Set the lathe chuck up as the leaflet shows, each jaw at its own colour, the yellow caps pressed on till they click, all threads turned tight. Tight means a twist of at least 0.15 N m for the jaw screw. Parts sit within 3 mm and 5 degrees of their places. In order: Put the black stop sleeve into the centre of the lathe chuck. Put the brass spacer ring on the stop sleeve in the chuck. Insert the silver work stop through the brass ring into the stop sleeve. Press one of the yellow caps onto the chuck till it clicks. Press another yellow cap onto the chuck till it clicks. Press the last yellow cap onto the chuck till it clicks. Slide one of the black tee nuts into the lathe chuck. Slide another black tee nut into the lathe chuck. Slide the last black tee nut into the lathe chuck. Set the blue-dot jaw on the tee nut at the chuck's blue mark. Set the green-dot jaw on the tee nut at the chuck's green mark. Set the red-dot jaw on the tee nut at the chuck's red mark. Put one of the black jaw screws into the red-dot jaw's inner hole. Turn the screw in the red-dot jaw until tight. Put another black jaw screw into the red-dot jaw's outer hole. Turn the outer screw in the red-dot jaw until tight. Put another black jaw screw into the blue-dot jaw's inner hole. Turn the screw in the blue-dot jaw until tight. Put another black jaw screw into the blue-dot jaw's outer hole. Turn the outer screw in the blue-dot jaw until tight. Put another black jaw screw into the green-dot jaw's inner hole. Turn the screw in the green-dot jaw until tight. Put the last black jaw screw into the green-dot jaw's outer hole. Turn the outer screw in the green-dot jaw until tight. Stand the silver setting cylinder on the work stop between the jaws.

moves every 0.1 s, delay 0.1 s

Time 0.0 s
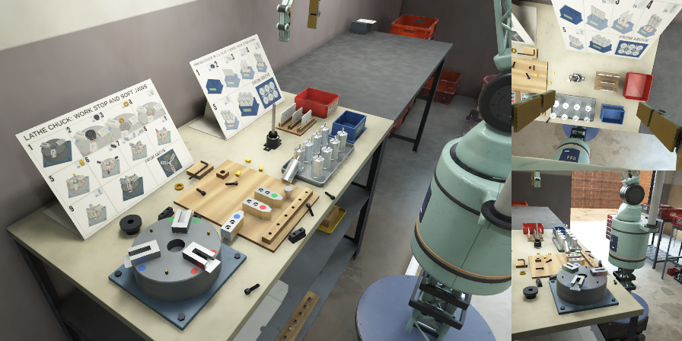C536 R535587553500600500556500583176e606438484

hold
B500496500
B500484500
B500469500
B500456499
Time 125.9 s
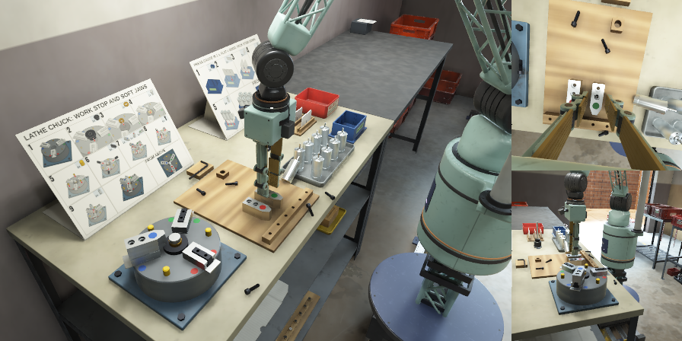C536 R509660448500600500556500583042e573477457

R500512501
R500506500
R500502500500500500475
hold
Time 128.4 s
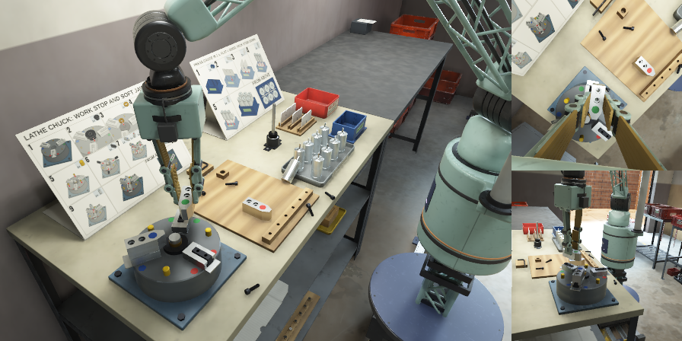C536 R457635407502600501600498495030e555498436

R499510499
R500502501499500502500
hold
hold
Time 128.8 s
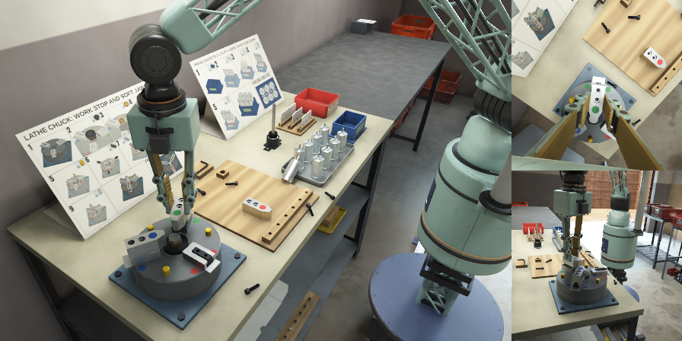C536 R456639406500600500600500493030e555498436

hold
R501500500
R501501501
R501502501
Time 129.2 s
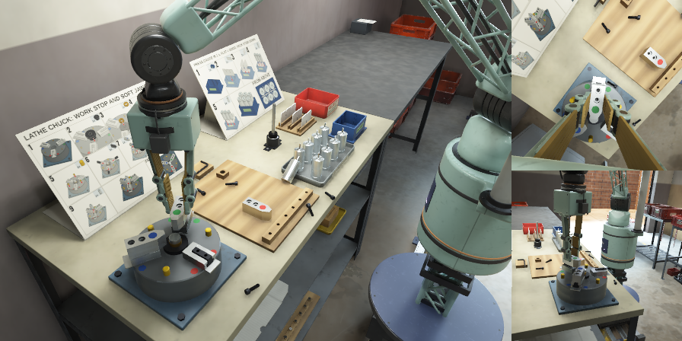C536 R456639406500600500600500493030e555498436

R500502501
R500502500
R500502500
R500502500
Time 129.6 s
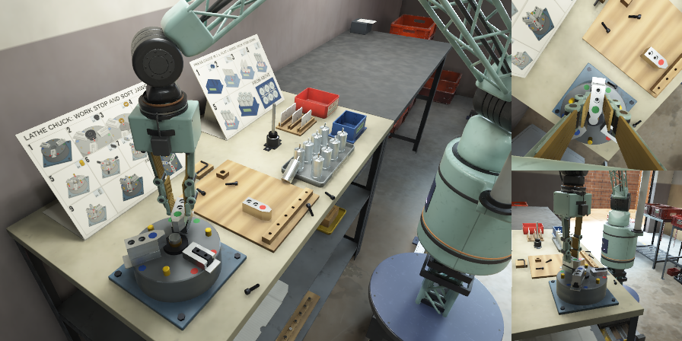C536 R456641406500600500600500493030e555499436

R500502500
R500502500
R500498500
hold
hold
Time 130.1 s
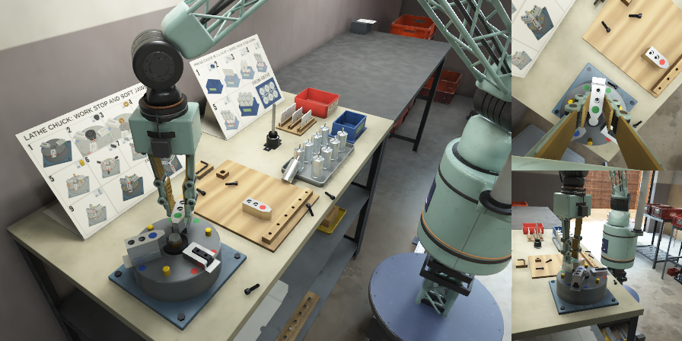C536 R456641406500600500600500493030e554499436

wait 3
R500500500500500500510
R500500500500500500509
hold
hold
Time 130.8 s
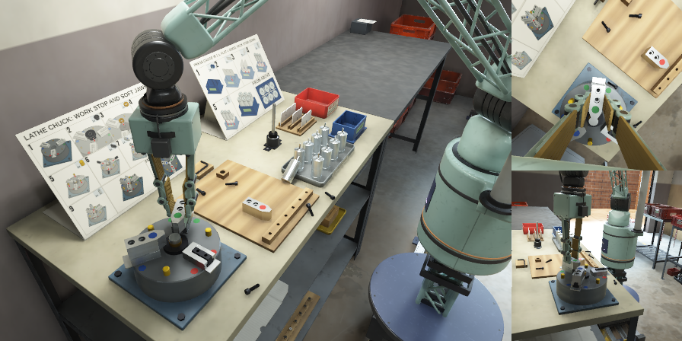C536 R456641406500600500600500493039e554499436

hold
hold
R500488500
R503476501500498500503
R516471510500491500500
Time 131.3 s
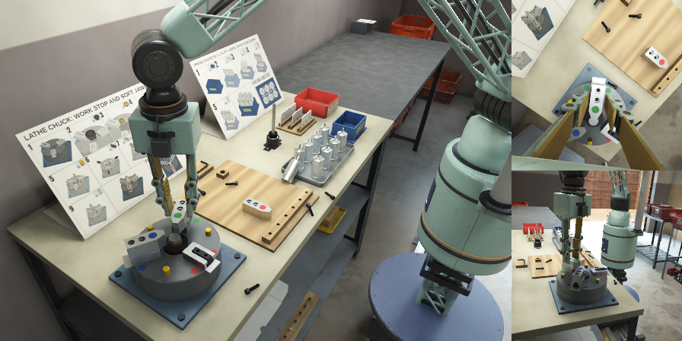C536 R456640406500600500600500493039e555498436

R530478520500482500500
R544486531500475500500
R554494536500470499500
R558500538500468498500
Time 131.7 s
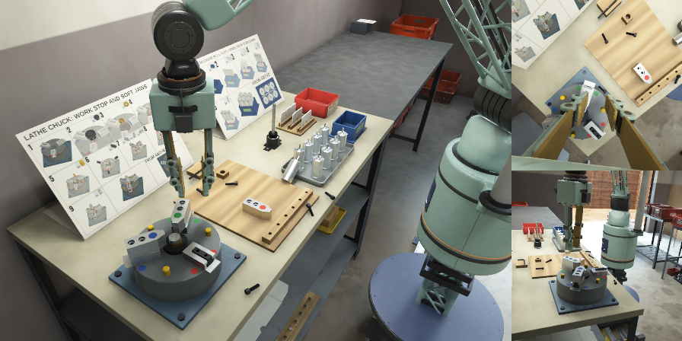C536 R470630416498600500598502521042e570482444

R557505538501467498500
R552518535501467498500
R546535530501466498500
R534546523502471497500
